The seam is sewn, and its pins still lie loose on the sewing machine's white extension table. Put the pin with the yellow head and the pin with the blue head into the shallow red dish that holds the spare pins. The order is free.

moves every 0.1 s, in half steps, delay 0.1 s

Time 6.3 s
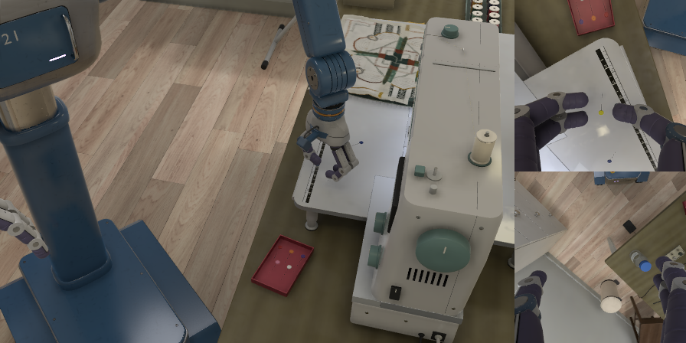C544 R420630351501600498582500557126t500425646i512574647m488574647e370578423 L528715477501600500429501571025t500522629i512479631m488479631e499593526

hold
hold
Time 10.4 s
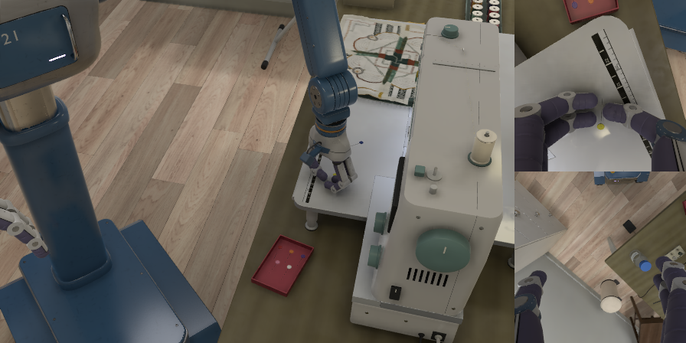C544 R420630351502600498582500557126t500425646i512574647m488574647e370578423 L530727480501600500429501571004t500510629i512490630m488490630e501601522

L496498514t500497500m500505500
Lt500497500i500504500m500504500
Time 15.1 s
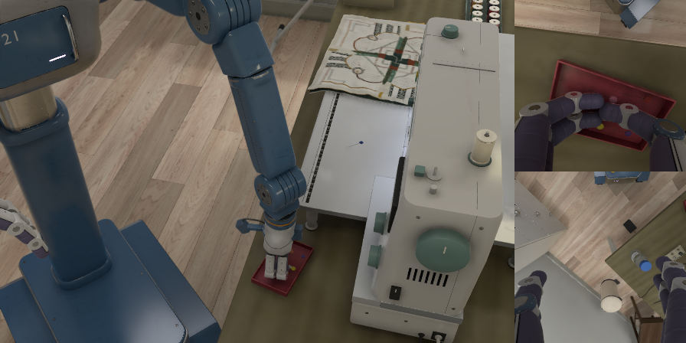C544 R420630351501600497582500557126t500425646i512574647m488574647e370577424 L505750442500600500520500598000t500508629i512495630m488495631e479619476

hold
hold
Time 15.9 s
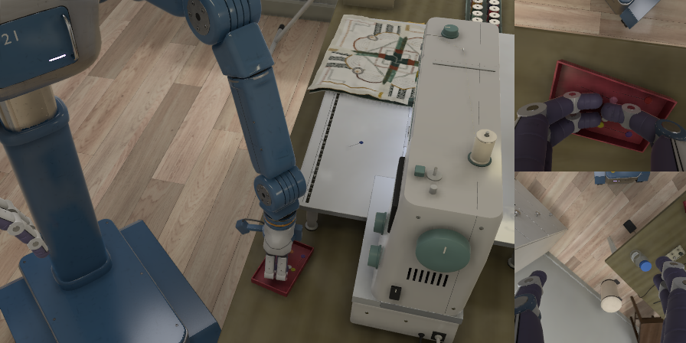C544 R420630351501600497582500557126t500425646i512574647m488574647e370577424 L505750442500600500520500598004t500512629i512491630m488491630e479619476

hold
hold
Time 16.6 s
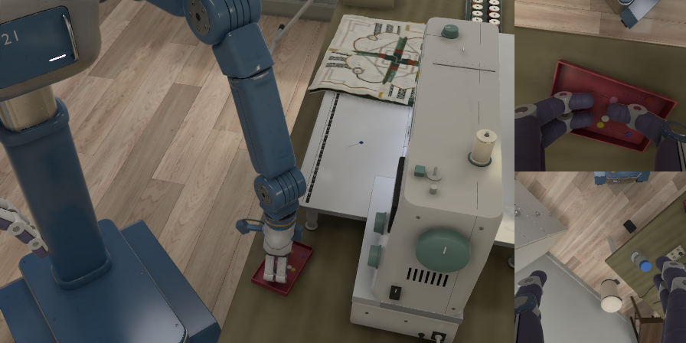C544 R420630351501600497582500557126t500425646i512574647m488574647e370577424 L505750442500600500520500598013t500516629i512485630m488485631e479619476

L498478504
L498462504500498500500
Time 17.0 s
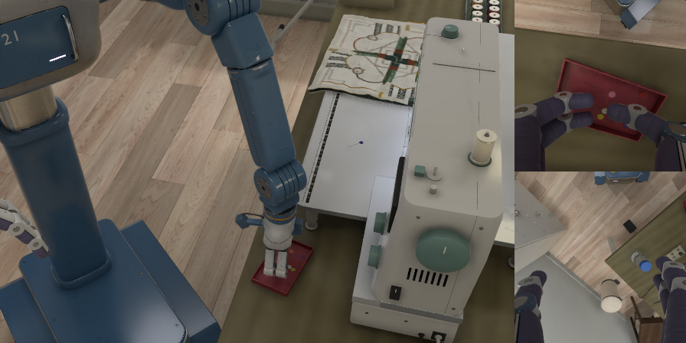C544 R420630351501600497582500557126t500425646i512574647m488574647e370577424 L505742442500600500518500598013t500516629i512485630m488485631e478612477

L503412512500484500500
L513408525500482500500t500503500i500497500m500497500
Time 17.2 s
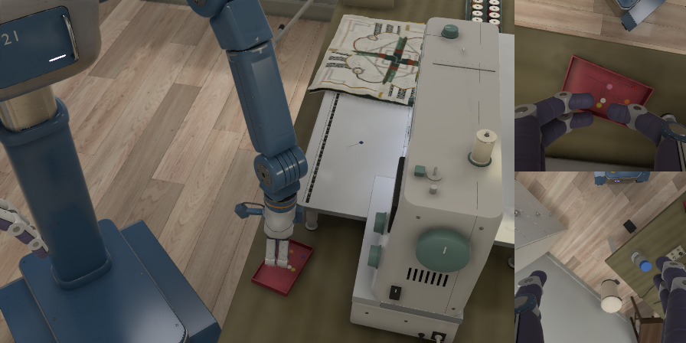C544 R420630351501600497582500557126t500425646i512574647m488574647e370577424 L505733442500600500512500599013t500516629i512485630m488485631e478604480

L525414548501480498500
L537434569501480498500
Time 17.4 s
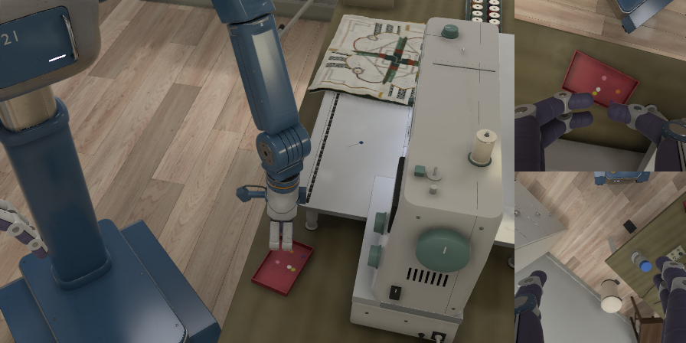C544 R420630351501600497582500557126t500425646i512574647m488574647e370577424 L508724447500600499505501600017t500517629i512484630m488484631e480595487

L549462587503480499500
L556482601503478499500
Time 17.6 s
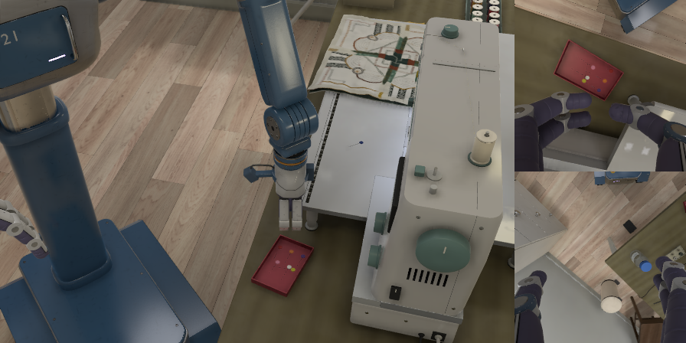C544 R420630351501600497582500557126t500425646i512574647m488574647e370577424 L512719455500600499498501600019t500518629i512483630m488483631e486592497

L556494606503478499500
L556498606503480499500
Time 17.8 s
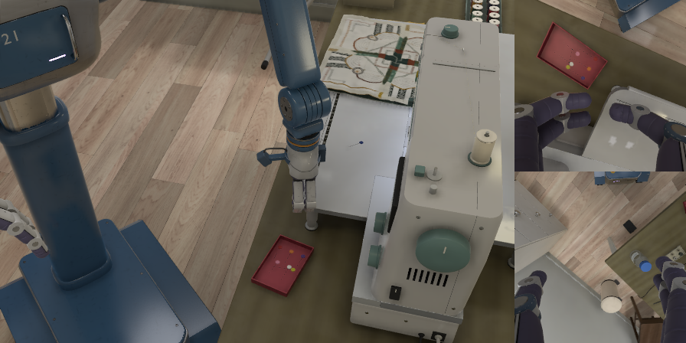C544 R420630351501600497582500557126t500425646i512574647m488574647e370577424 L520719467500600499488501599019t500518629i512483630m488483631e493592509

L553498607503480499500
L552496609503480497500
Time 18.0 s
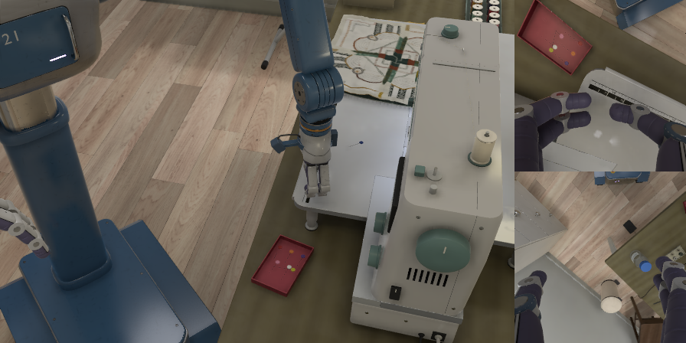C544 R420630351501600497582500557126t500425646i512574647m488574647e370577424 L524719474499600498483502599019t500518629i512483630m488483631e498594522

L552496609505478498500
L549498607504478500500
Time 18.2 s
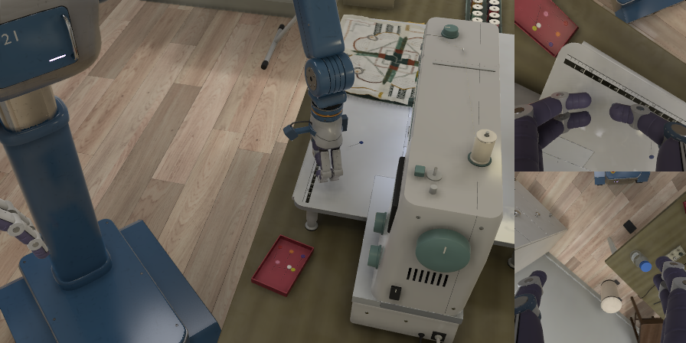C544 R420630351501600497582500557126t500425646i512574647m488574647e370577424 L530719484500600498476501597019t500518629i512483630m488483631e502598536

L548500609503480499500
L541506599504480500500
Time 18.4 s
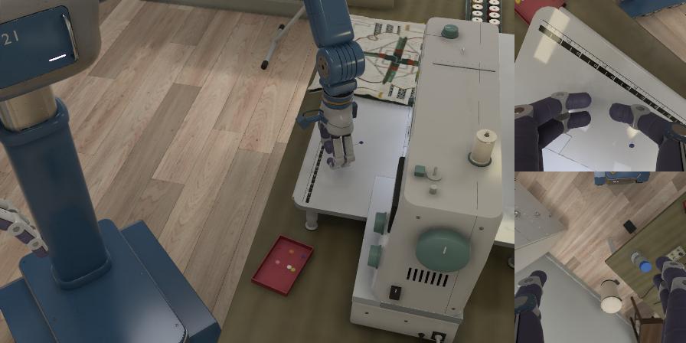C544 R420630351501600498582500557126t500425646i512574647m488574647e370577424 L536719494500600498469502595019t500518629i512483630m488483631e503604550

L532512585504480500500
L522512564503484499500
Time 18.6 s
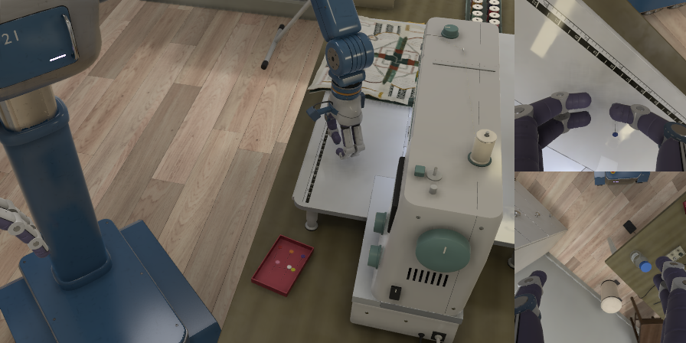C544 R420630351501600497582500557126t500425646i512574647m488574647e370577424 L540721501500600499462501592019t500518629i512483630m488483631e504610557

L510508546503490499500
L499502532
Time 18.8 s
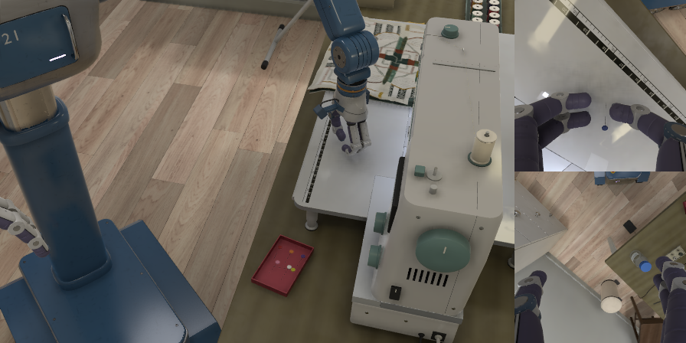C544 R420630351501600497582500557126t500425646i512574647m488574647e370577424 L543723505500600499458501591019t500518629i512483630m488483631e504612560

L494496524
hold
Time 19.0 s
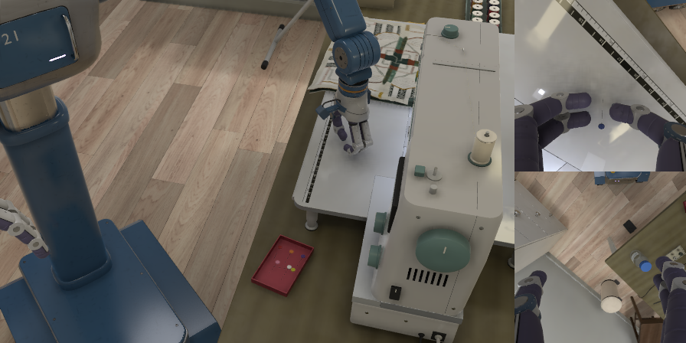C544 R420630351501600497582500557126t500425646i512574647m488574647e370577424 L543724505500600499458501591019t500518629i512483630m488483631e504613560

hold
hold
L491492516t500497500i500501500m500501500
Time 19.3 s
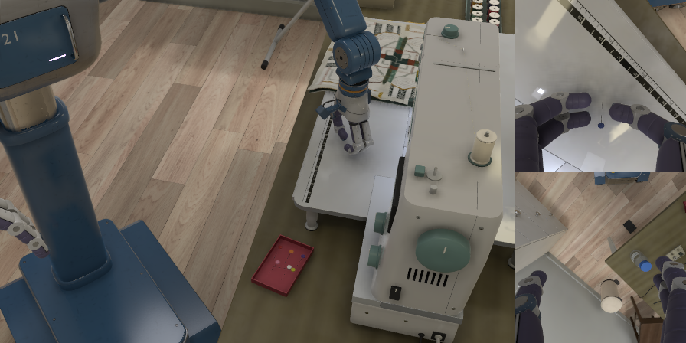C544 R420630351501600497582500557126t500425646i512574647m488574647e370577424 L543724506501600500458501591019t500518629i512483630m488483631e504613560

L493494516t500493498i500504498m500505498
L496496520t500497499i500502499m500502499
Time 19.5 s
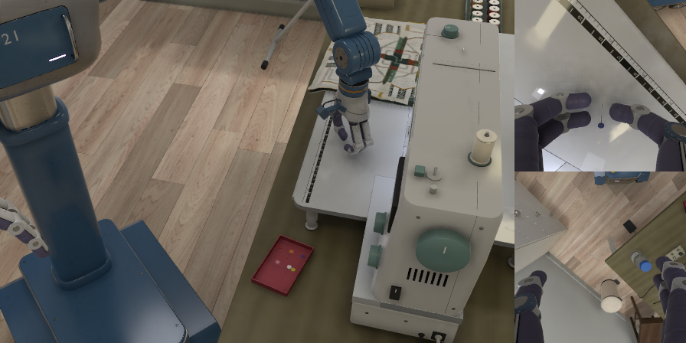C544 R420630351501600497582500557126t500425646i512574647m488574647e370577424 L544724505501600500458501591017t500517629i512483630m488483631e504612559

L497496521t500494497i500505498m500505498
L497496521t500501500i500500501m500501500
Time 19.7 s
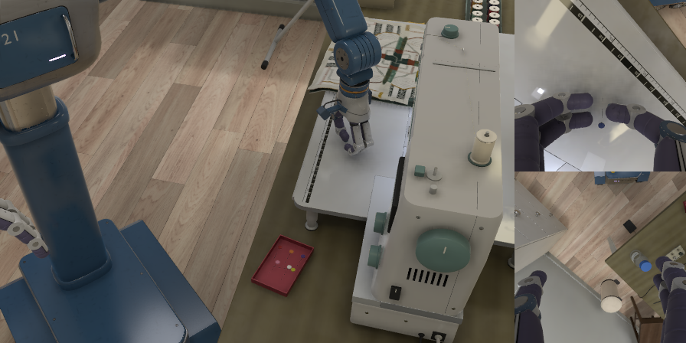C544 R420630351501600497582500557126t500425646i512574647m488574647e370577424 L544725506501600500458501591012t500514628i512485629m488485630e504612559

L496496520t500496499i500504499m500504499
L496496518t500503502i500499501m500499501
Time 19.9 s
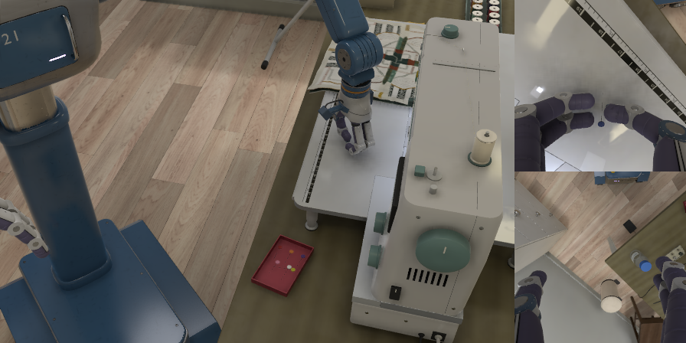C544 R420630351501600497582500557126t500425646i512574647m488574647e370577424 L545725506501600500458501591009t500513627i512486629m488487629e504613558

L496496518501500498500
L495496517
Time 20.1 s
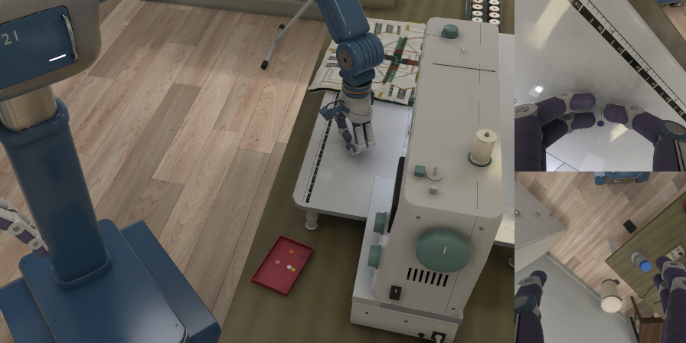C544 R420630351501600497582500557126t500425646i512574647m488574647e370577424 L546726507501600500458501591009t500513628i512487629m488487629e504613557

L493498516t500502501i500499501m500499501
L493502516
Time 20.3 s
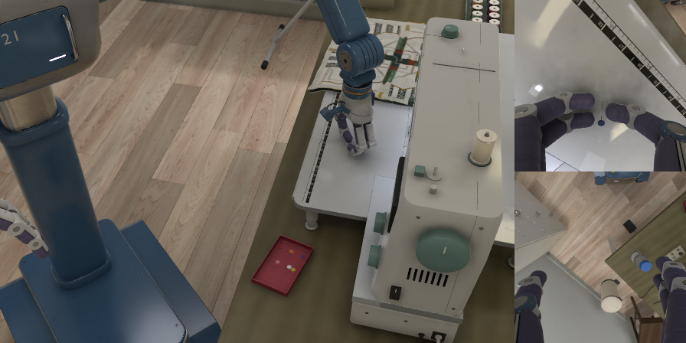C544 R420630351501600497582500557126t500425646i512574647m488574647e370577424 L546726507501600500458501591012t500515629i512486630m488486630e504613557

L491502516
L489500515
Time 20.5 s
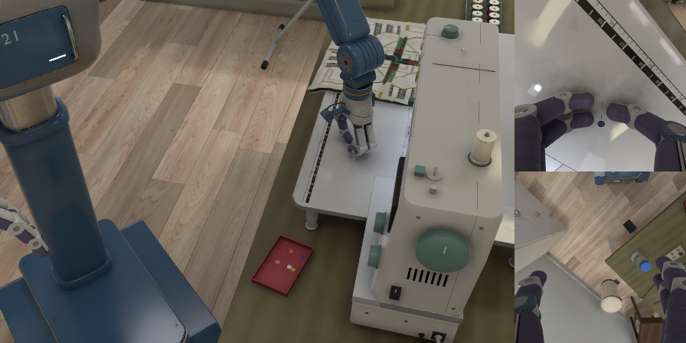C544 R420630351501600497582500557126t500425646i512574647m488574647e370577424 L546727507502600500458501591012t500515629i512486630m488486630e505613556

L489490515
Lt500500501
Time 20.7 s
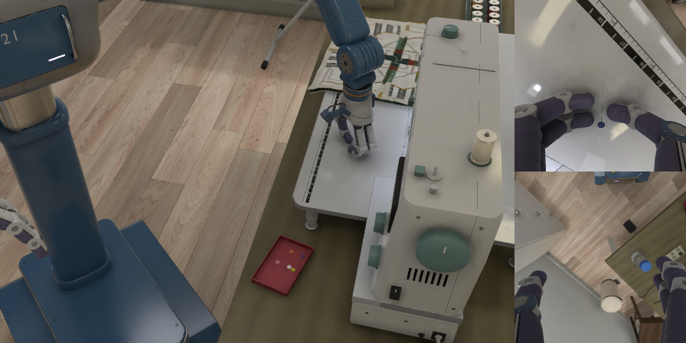C544 R419630351502600497582500557126t500425646i512574647m488574647e370577424 L546727507502600500458501591012t500515629i512486630m488486630e505613556

hold
hold
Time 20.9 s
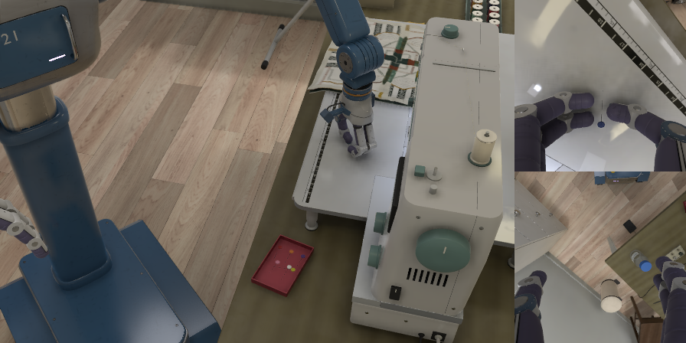C544 R420630351501600497582500557126t500425646i512574647m488574647e370577424 L546727507502600500458501591013t500515629i512486630m488486630e505613556

L489492515
hold
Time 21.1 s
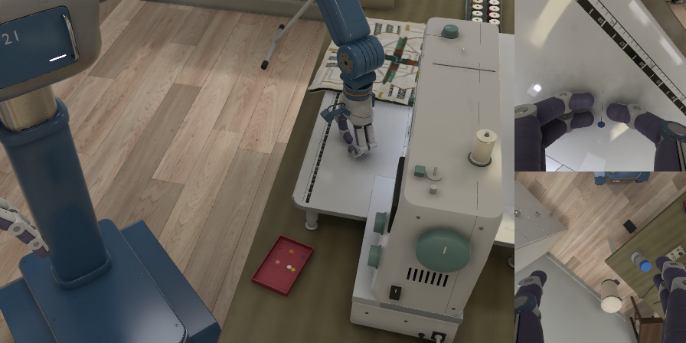C544 R420630351501600497582500557126t500425646i512574647m488574647e370577424 L546727507502600500458501591012t500515629i512485630m488486631e505613556

hold
hold
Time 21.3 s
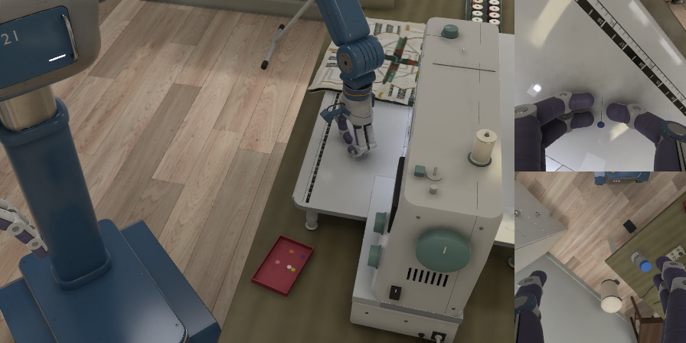C544 R420630351501600497582500557126t500425646i512574647m488574647e370577424 L546727507502600500458501591012t500515629i512486630m488486631e505613556

Lt500495500i500505500m500505500
hold
Lm500505500
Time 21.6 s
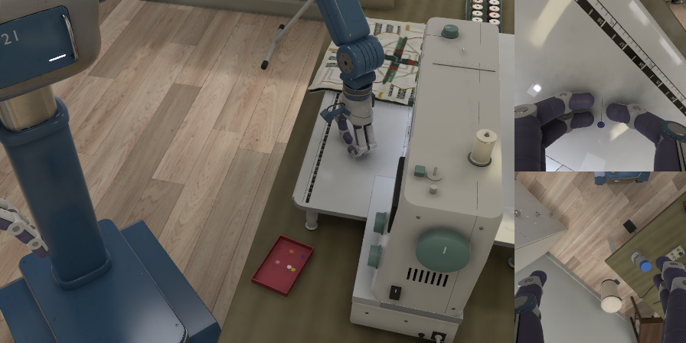C544 R420630351501600497582500557126t500425646i512574647m488574647e370577424 L546727507502600500458501591008t500513629i512487630m488488631e505613556

L489494515t500497500i500505500m500505500
Lt500497500i500505500m500505500
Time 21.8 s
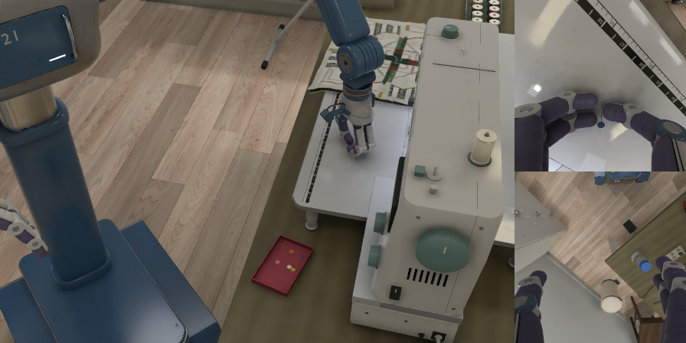C544 R420630351501600497582500557126t500425646i512574647m488574647e370577424 L546727507502600500458501591002t500510629i512491630m488491630e505613556

Lm500505500
Lt500497500i500504500
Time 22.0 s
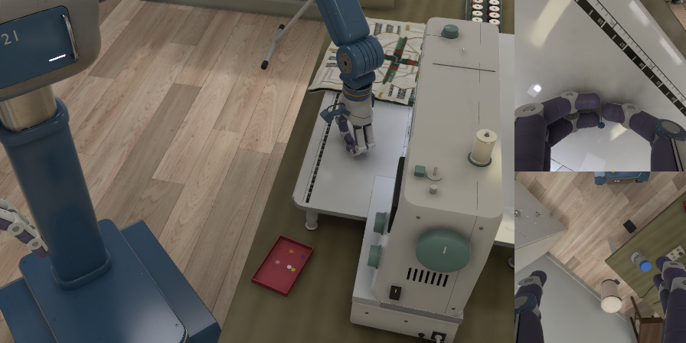C544 R420630351501600497582500557126t500425646i512574647m488574647e370577424 L546727507502600500458501591000t500509629i512493630m488494630e505613556

Lt500501500i500500501m500501500
Lt500499499i500501500m500501499
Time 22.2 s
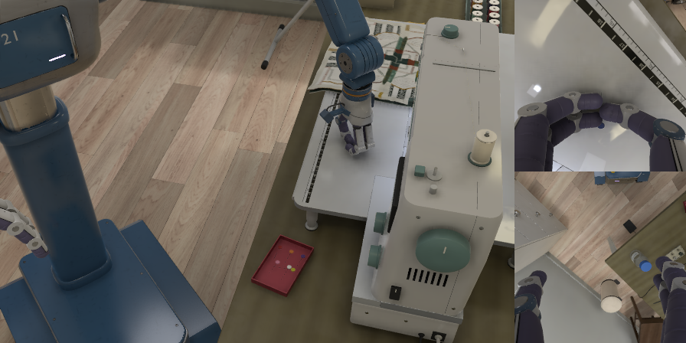C544 R420630351501600497582500557126t500425646i512574647m488574647e370577424 L546727507502600500458501591000t500508629i512495630m488495630e505613556

Lt500497498i500501499m500502498
L491492516i500502499m500503499
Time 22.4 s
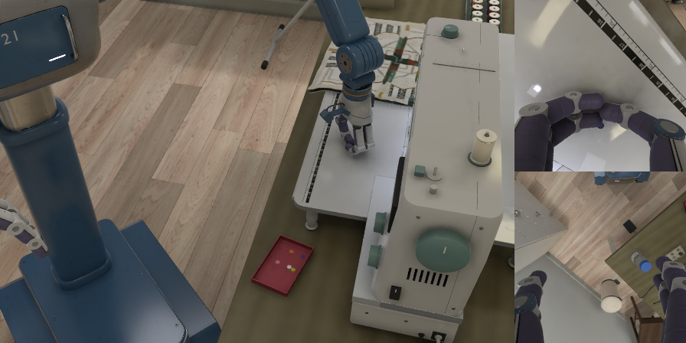C544 R420630351501600497582500557126t500425646i512574647m488574647e370577424 L546727507502600500458501591000t500508629i512495630m488495630e505613556

hold
hold
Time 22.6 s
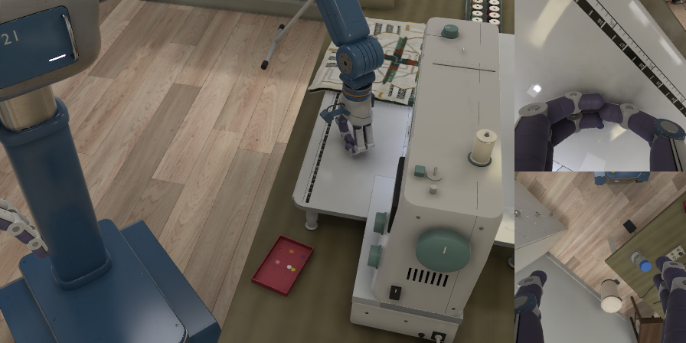C544 R420630351501600497582500557126t500425646i512574647m488574647e370577424 L546727507502600500458501591000t500508629i512495630m488495630e505613556

hold
L491490516
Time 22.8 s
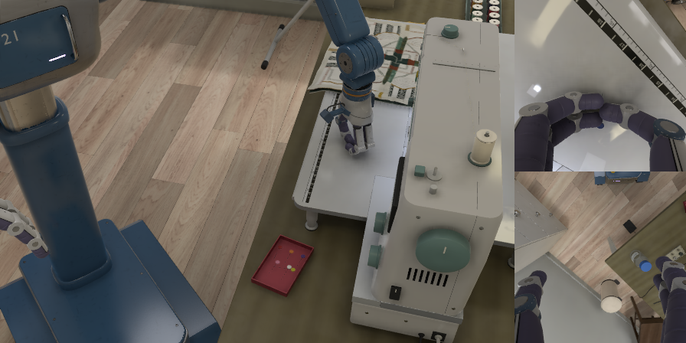C544 R420630351501600497582500557126t500425646i512574647m488574647e370577424 L546727507502600500458501591000t500508629i512495630m488495630e505613556

L491486516
L489480515
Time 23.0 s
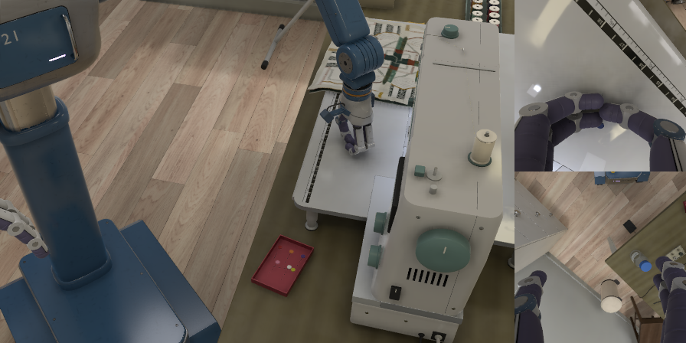C544 R420630351501600497582500557126t500425646i512574647m488574647e370577424 L546727507502600500458501591000t500508629i512495630m488496631e504613557

L486466511
L481456503
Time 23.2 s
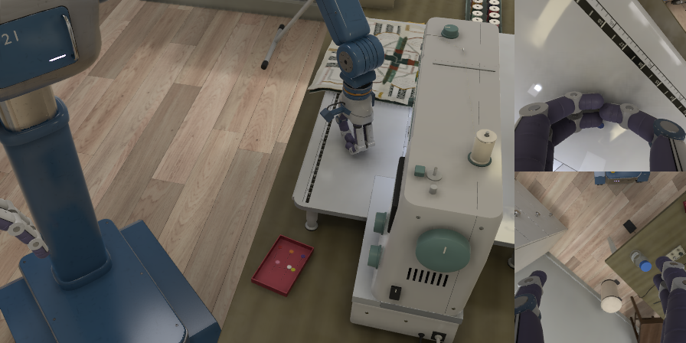C544 R420630351501600497582500557126t500425646i512574647m488574647e370577424 L546726507502600500458501591000t500508629i512495630m488496631e504613559

L465460476499506502500
L449470447501516503500
